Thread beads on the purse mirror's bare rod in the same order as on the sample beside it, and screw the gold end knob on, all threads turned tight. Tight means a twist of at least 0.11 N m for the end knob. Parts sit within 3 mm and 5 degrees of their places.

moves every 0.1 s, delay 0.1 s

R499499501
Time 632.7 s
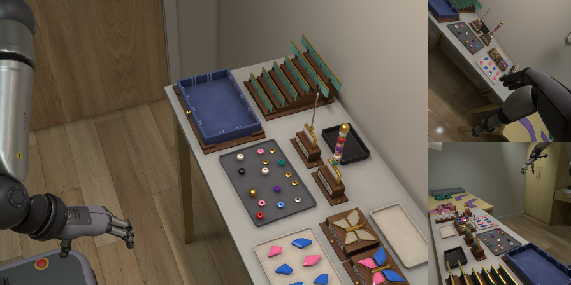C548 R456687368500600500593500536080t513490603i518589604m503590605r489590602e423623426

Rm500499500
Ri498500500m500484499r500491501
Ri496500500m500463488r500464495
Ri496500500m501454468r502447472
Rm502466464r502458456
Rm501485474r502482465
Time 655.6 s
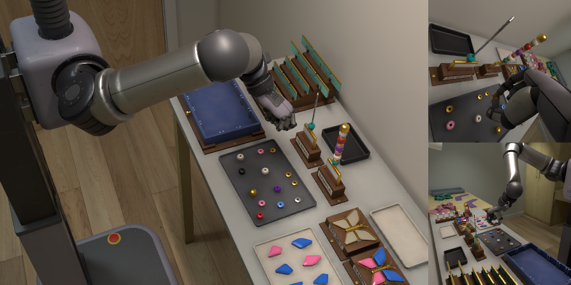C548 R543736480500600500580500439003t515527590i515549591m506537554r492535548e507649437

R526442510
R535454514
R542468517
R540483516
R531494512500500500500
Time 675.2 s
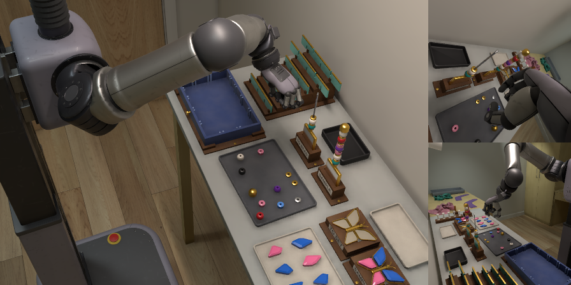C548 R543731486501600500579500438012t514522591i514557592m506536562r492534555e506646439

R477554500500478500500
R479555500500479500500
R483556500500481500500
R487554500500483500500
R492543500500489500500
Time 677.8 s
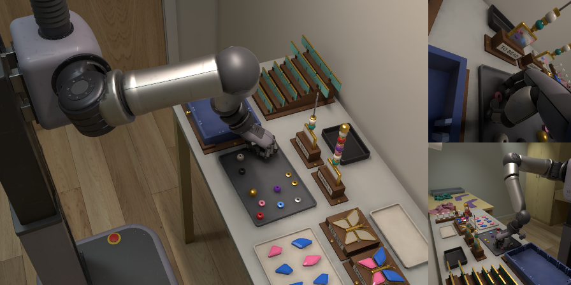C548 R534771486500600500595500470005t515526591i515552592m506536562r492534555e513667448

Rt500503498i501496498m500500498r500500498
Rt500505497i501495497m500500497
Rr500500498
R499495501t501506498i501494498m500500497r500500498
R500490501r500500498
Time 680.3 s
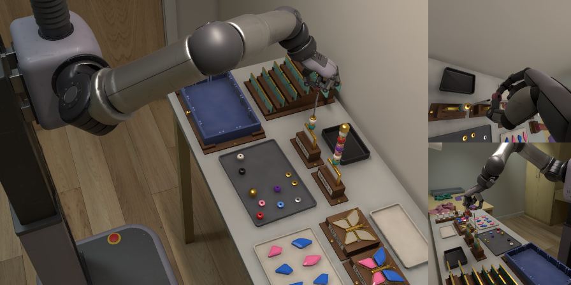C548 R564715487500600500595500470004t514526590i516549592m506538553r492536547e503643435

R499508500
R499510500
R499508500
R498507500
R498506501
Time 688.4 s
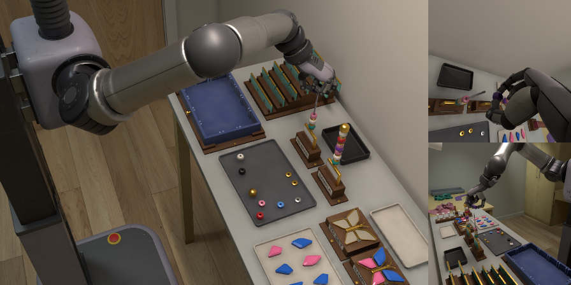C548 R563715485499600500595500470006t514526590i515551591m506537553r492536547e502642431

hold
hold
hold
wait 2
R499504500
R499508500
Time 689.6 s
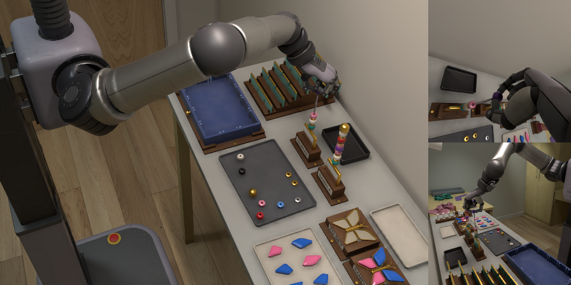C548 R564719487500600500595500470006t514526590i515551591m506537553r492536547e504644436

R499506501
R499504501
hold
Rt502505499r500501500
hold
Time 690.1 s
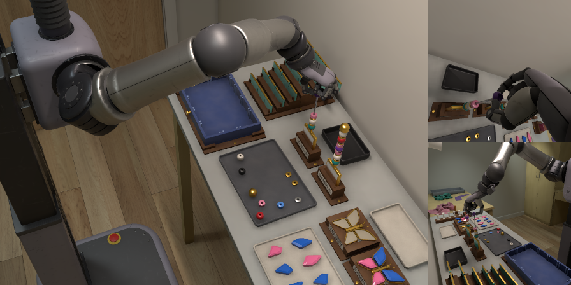C548 R564721487500600500595500470006t514526590i515551591m506537553r492536547e505645436

hold
hold
R499500501t500505498i500496498
R499501501t500502499i500499499
Rt500499500i500501500
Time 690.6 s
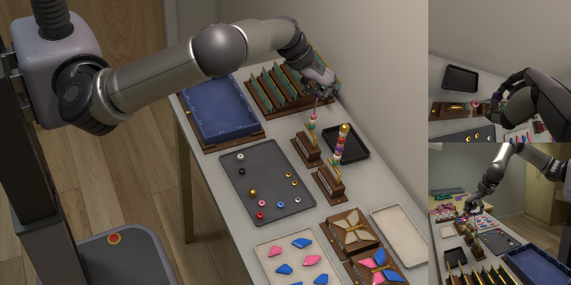C548 R564722487500600500595500470006t515525590i515551591m506537553r492537547e505645436

Rt500498500i500502500
R499500500t500496501i500503500
R499498500t500499500i500500499
R499492500t500499500i500502500m500500501r500499501
R497484499i500502500m500499505r500499504
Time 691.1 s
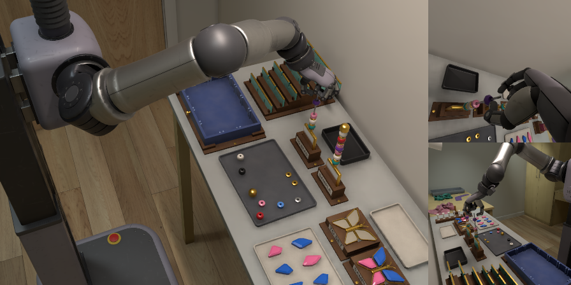C548 R564722487500600500595500470011t515522591i515554591m506537553r492537547e505645436

R489479489t499500500m500499506r500499504
R480481476m500499506r500499505
R471494464m500500504r500499504
R467509458m500500503r500499504
R467525458
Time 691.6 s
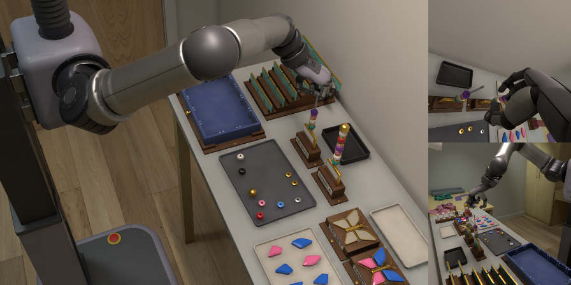C548 R559716480500600500595500470011t514522591i515556591m506536560r492535553e501641427

R469535461
R470540463e496515467
R471542464
R472543465
R472543465
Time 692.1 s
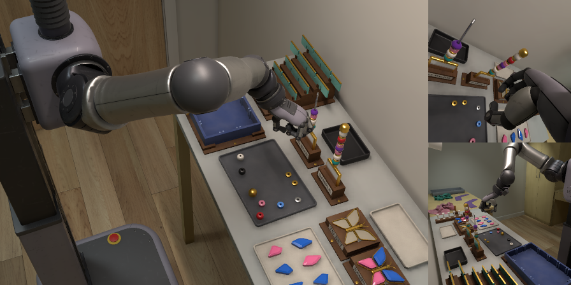C548 R546730462500600500595500470011t514522591i515556591m506536562r492534555e497645411

R473544466
R474546468e499528476
R479548474e504531484
R484549480e509531494
R491541489e511526501
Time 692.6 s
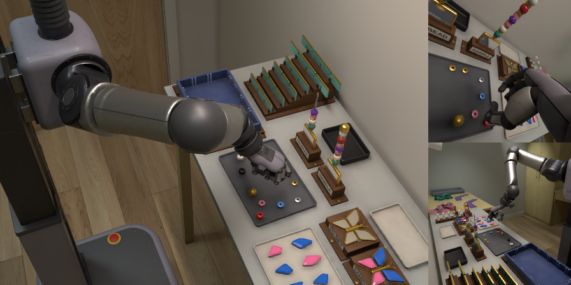C548 R534751447500600500595500470011t514522591i515556591m506536562r492534555e497656401

R495531495
R498517499500500499500
hold
hold
hold
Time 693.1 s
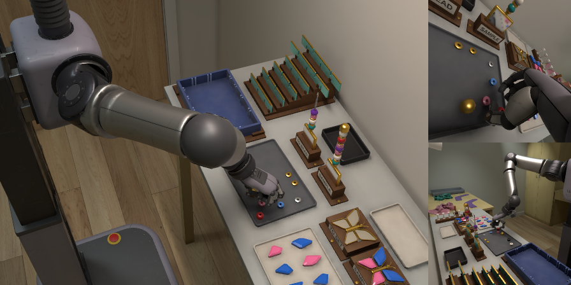C548 R532764444500600500595500470011t514522591i515556591m506536562r492534555e501664401

R500507501
R499514501
R499517501500499501500
R499515501
R500511501
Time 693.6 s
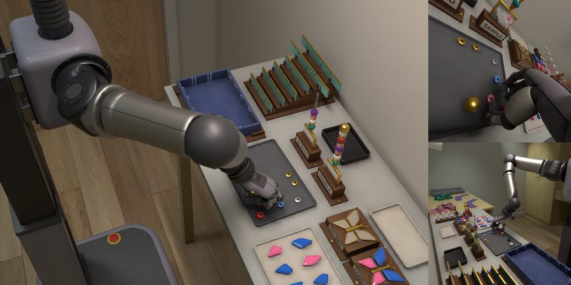C548 R532768444500600500596500471011t514522591i515556591m506536562r492534555e503667404

R499508501
hold
hold
hold
Rt500505500i500496501
hold
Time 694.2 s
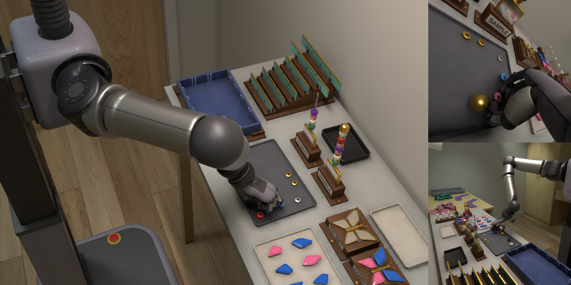C548 R532771444500600500596500471011t514522591i515556591m506536562r492534555e504668405

Ri500495500
Rt500502500i500494500
Rt500498499i500498499
Rt501501498i501497498m500500499r500500499
Rt501505497i501496497m500500497r500500497
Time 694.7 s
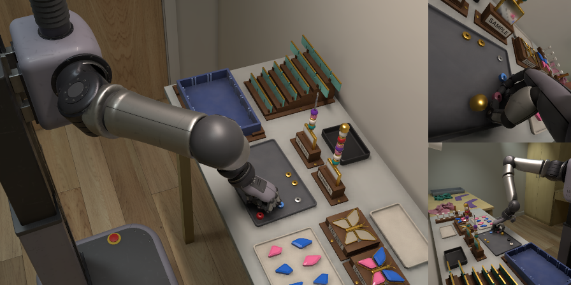C548 R532771444500600500596500471005t514525591i515551592m506536562r492534555e504668405

hold
Rt501506498i501495498m500500497r500500498
R500495500m500500497r500500498
R500490501i501494498r500500498
R500480502499501500500t501506498m500500497r500500498
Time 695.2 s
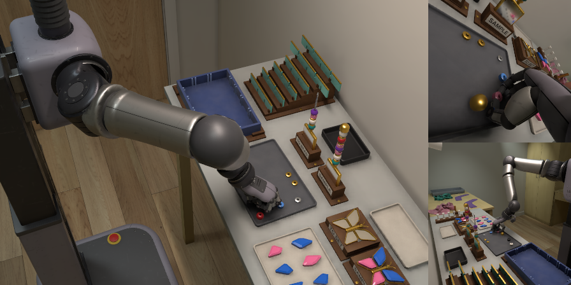C548 R532771444500600500596500471004t515526590i516550591m506536558r492534552e504668405

R501469503499502500500r500500498e490483493
R506456509500506500500e488476494
R511447516500511500500m500501498r500501498e491472503
R518445525500514500500e498470517
R522446532499516500500e504471528
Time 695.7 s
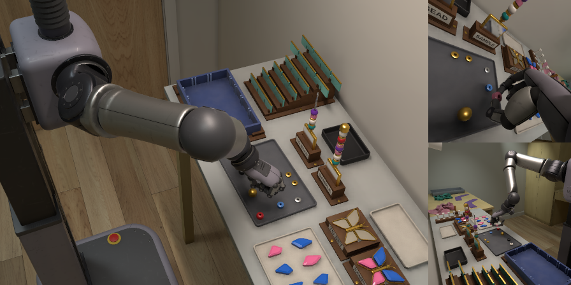C548 R534756447500600500594500465004t515526590i516550592m506537554r492535549e500659403

R525448536499518500500m500501499r500501499
R525449537500519500500
R525450537500519500500
R525451538500519500500
R527453539500518500500
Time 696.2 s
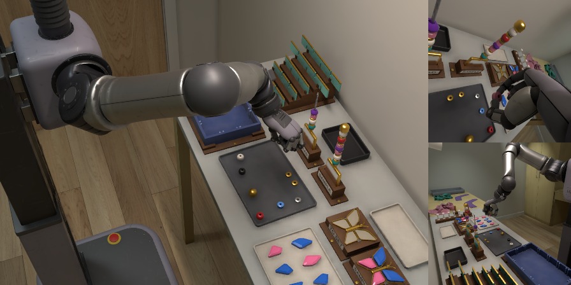C548 R545733461500600499580499441005t515526590i516550592m506538553r492536547e502647417

R528457542500517500500
R531467545500516500500
R531478546500514500500
R526490539501510499500
R519496529501506499500
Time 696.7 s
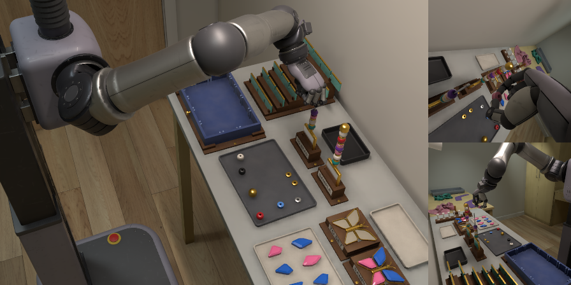C548 R559716480499600499562500422005t515526590i516550592m506538553r492536547e505645439

R511499516
R504499507
hold
hold
hold
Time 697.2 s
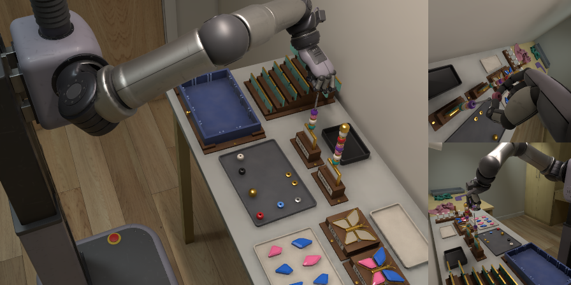C548 R564716488500600500558500419005t515526590i516550592m506538553r492536547e507649449

R499504499
R499508498
R499510499
R499508500
R498506500
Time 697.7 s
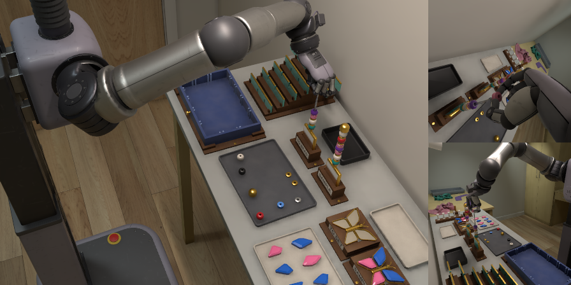C548 R564719487500600500558500419005t515526590i516550592m506538553r492536547e507650448

R498506500
R498506500
R499506501
hold
hold
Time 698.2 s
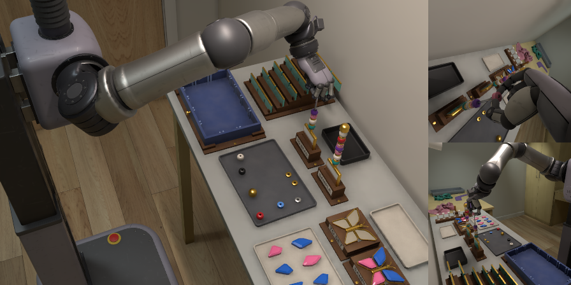C548 R564722487500600500558500419005t515526590i516550592m506538553r492536547e508652449

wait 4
R498499500
hold
hold
hold
R499500501t501505498i501496498
R499501501t500502499i500498499
Rt500499500i500501500
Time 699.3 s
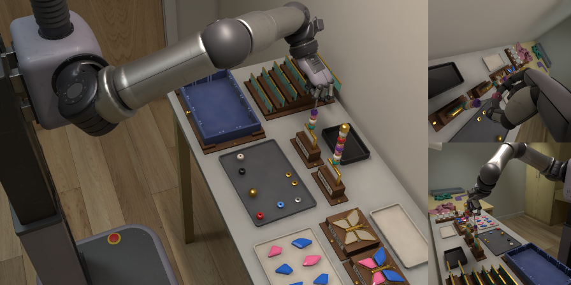C548 R564722487500600500558500419005t515526590i516550592m506538553r492536547e508652449

Rt500498500i500502500
Rt500496501i500503500
Rt500495500i500504500
Ri499506500m500499504r500499503e496494506
Rt500499500m500498506r500499504e492488513
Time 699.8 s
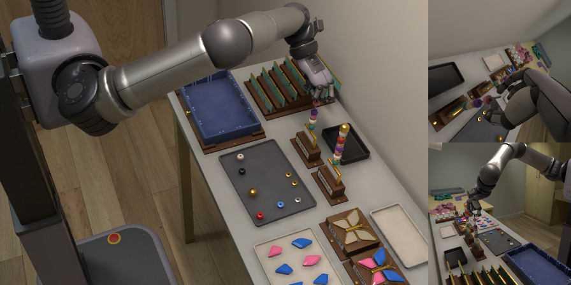C548 R564722487500600500558500419011t515522591i516553592m506538553r492536547e508652449

R498499501m500499506r500499505e488483519
Ri499501500m500500505r500499504e487483521
R498498500i500499500m500500504r500499504e486484521
R499490500t500503499i500497499e488486514
R499482499t500502500i500499500e490487505
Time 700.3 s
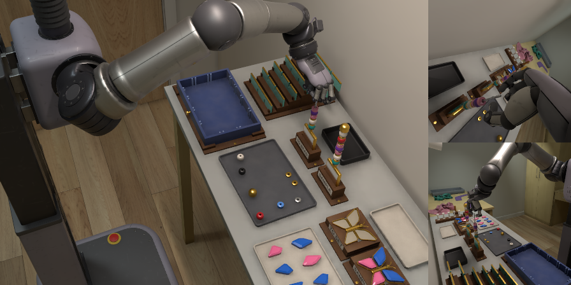C548 R564722487500600500558500419013t514521591i514557592m506536562r492534554e502644457

R495478494500494500500t500501500
R491480489500488500500
R488487484500481500500
R486494482500478500500
R486499482500477500500
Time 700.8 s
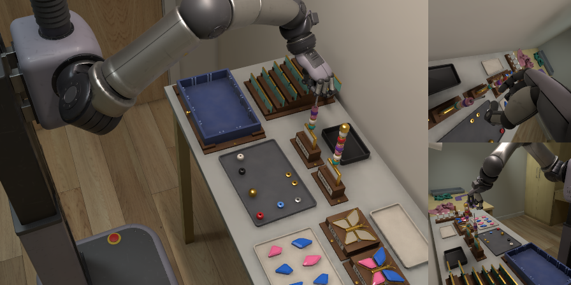C548 R562715484500600500568500426011t515523590i514557592m506536562r492534555e498637452

R487503484500477500500
R488506486499477500500
R489509488499477500500
R491512490500476500500
R492514491500476500500
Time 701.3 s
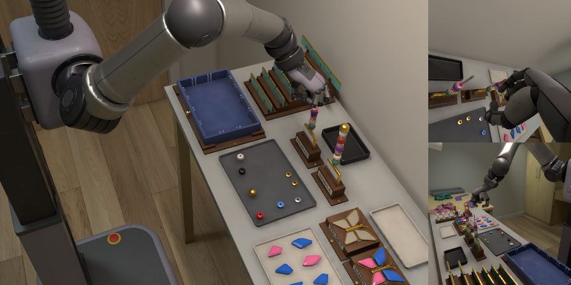C548 R556717476500600499591499458011t515523590i514557592m506536562r492534555e494631436

R494515493500477500500
R495515494500477500500
R495515496500477500500
R496515496500477500500
R496516497500477500500
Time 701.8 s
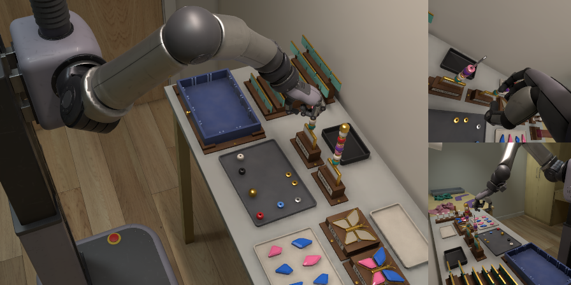C548 R554724473500600500600500494011t515523590i514557592m506536562r492534555e494633427

R496516497500477500500
R497516498500477500500
R497516498500476500500
R497516497500476500500
R497516497500477500500
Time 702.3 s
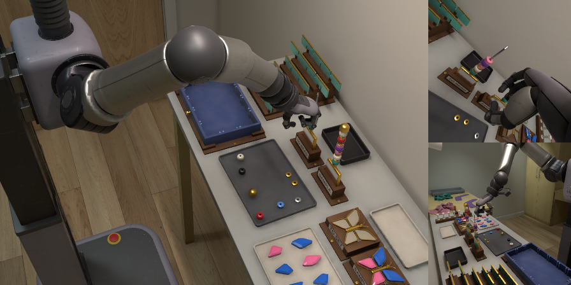C548 R553732472500600500595500530011t515523590i514557592m506536562r492534555e496638420

R497516497500477500500
R497516498500477500500
R497516497500477500500
R497516497500477500500
R497516497500477500500
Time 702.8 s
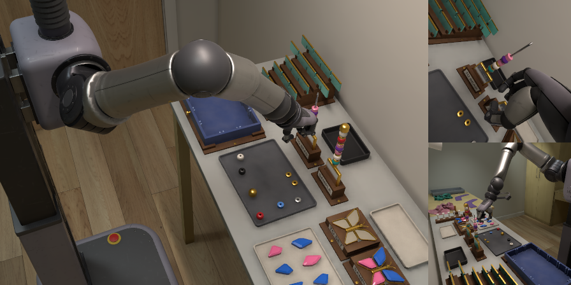C548 R552739470500600500581500559011t515523590i514557592m506536562r492534555e498641419

R497517497500477500500
R497517498500477500500
R497517498500477500500
R497518498500476500500e511512511
R497519498500476500500e512514512
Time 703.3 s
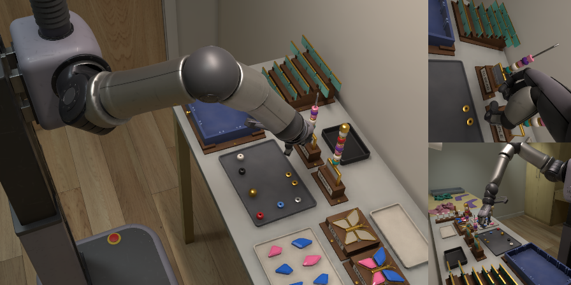C548 R551746469500600500555500584011t515523590i514557592m506536562r492534555e502645421

R498519498500477500500e512517511
R498520498500477500500
R498522498500477500500
R498523499500477500500
R498523500500482500500
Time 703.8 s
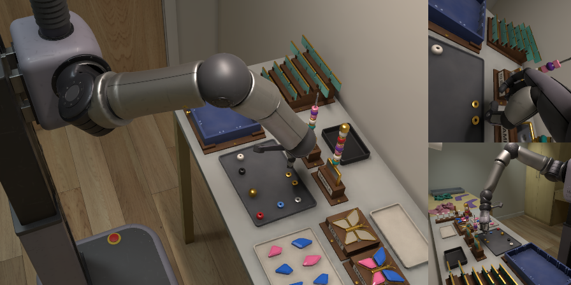C548 R550756468500600500521500598011t515523590i514557592m506536562r492534555e507653425

R499521500500489500500
R499515500499495500500
hold
hold
hold
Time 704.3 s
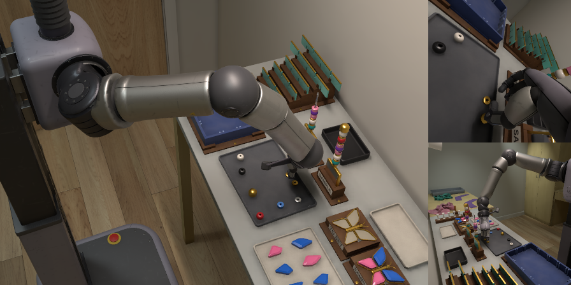C548 R550764467500600499504501600011t515523590i514557592m506536562r492534555e511661428

R499507501
R499514501501500499500
R499517500
R499515500
R499511500500500500500
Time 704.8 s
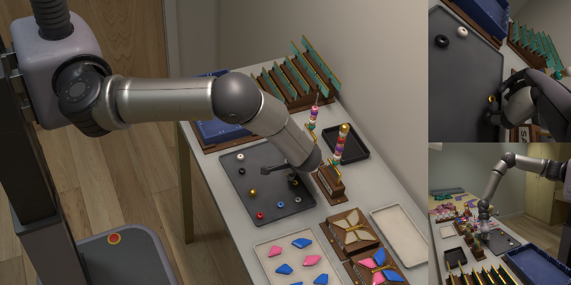C548 R550769467500600500504500600011t515523590i514557592m506536562r492534555e511664427

R499507501
R499503501
hold
hold
Rt500503500i500496500
Rt500504500i501495500
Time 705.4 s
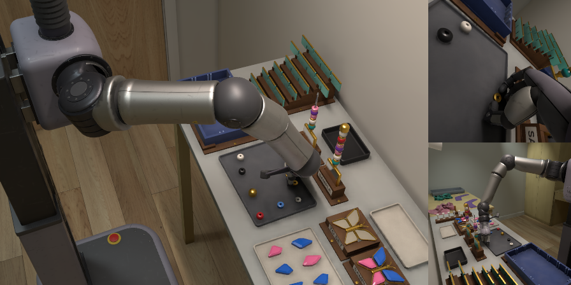C548 R550771467500600500504500600011t515523590i514557592m506536562r492534555e512667427

Rt500504500i501495500
Ri501495500
Rt500502500i500495500
Rt500497500i500499500
Rt500500498i500498498m500500499
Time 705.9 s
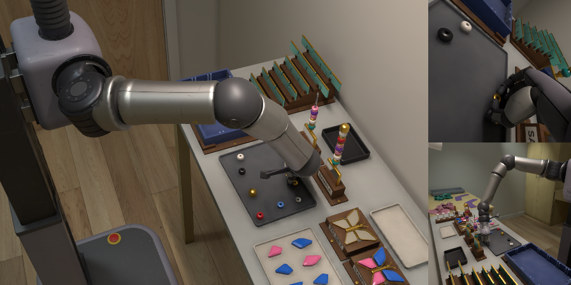C548 R550771467500600500504500600004t514526591i515550592m506536562r492534555e512667427

Rt501503498i501496497m500500497r500500497
hold
Rt500504499m500500497e499503492
R499500501i501496499m500500497r500500498e498508483
Rt500504499r500500498e496511476
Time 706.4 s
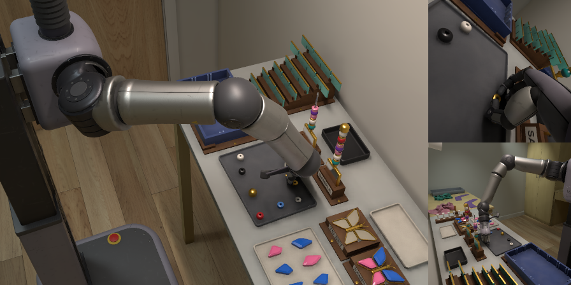C548 R550771467500600500504500600004t515526590i516549591m506536559r492534552e512668427

Rm500500497r500500498e495513475
Re495516476
Ri500495498m500500497r500500498e493515476
Re494516479
Re493516480
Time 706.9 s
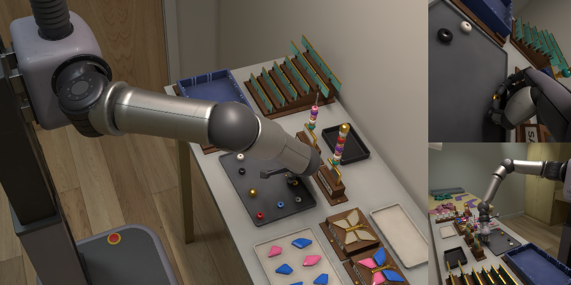C548 R550771468500600500504500600004t514526590i516549592m506536555r492534550e510673416

Rm500501499r500501499e493518481
Re493519482
hold
Rr500501499
R499496500
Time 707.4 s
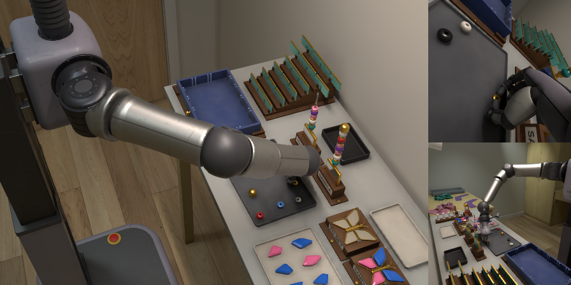C548 R550771467500600500504500600004t514526590i515548592m506537553r492535548e507680409

R499491500
R500481501500501500500e492501484
R500471502500504500500
R500464501500510500500
R500461503500517500500
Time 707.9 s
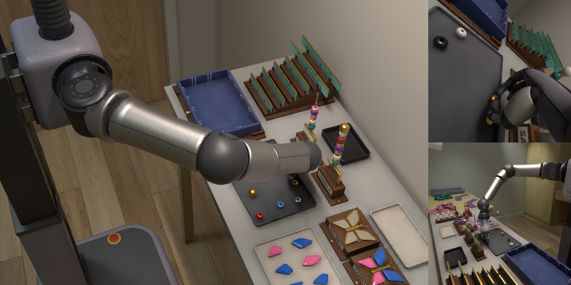C548 R550766467500600500506500600004t514526590i515548592m506537553r492536547e505680405

R501462504500521500500
R502464505500523500500
R502467505500523500500
R502469506500523500500
R502470506500522500500
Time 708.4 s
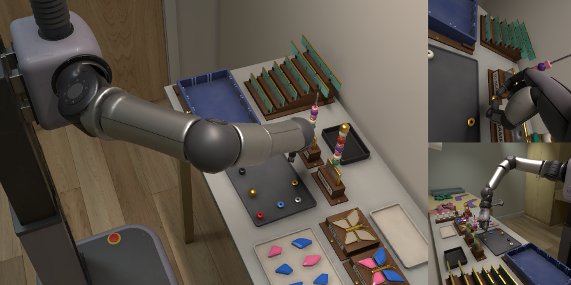C548 R551748469501600500538500592004t514526591i515548592m506537553r492536547e501661404

R502470506500523500500
R503471505500523500500
R503471505500523500500
R503471505500523500500
R503471505500523500500
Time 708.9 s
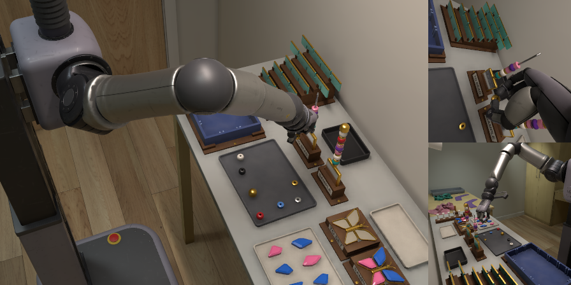C548 R553737471500600500565500576004t514526591i515548592m506537553r492536547e498643416

R503471505500523500500
R503471506500523500500
R504471507500523500500
R505472510499523500500
R508474514499523500500
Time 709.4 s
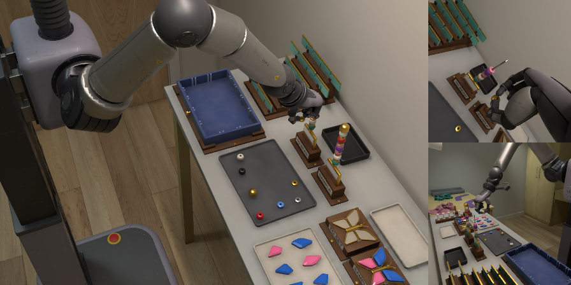C548 R554724473500600501587499548004t514526591i515548592m506537553r492536547e489627437

R511477518500522500500
R515482523500522500500
R518488526500522500500
R517493527500517500500
R514498524500512499500
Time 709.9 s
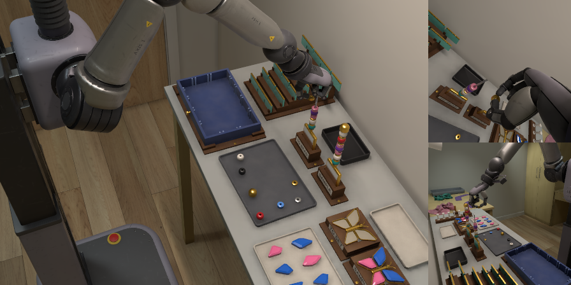C548 R561715482500600500599500512004t514526591i515548592m506537553r492536547e481626464

R509500515
hold
hold
hold
R499499500500500500500
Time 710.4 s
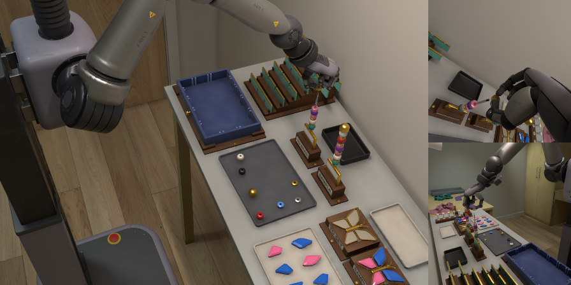C548 R564715487501600500600499505004t514526591i515548592m506537553r492536547e482628469

hold
R499499501
R499501502
R500502503
R500505503
R500506502
R499507501
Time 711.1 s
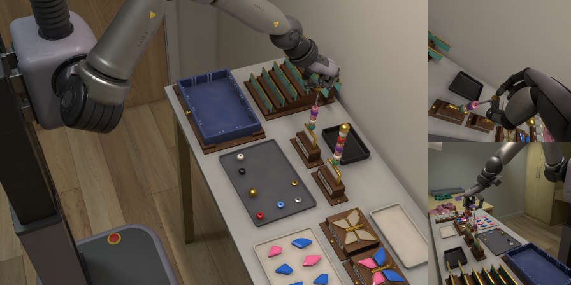C548 R565716488501600500600499505004t514526591i515548592m506537553r492536547e482629469

R499506500
R499506500
R499506500
R499507500
R499508500
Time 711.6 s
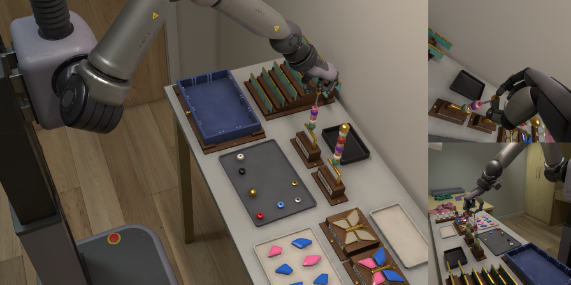C548 R565719488501600500600499505004t514526591i515548592m506537553r492536547e483631470

R499506500
hold
hold
hold
R499500501i501497498
R499501501t500501499i500499499
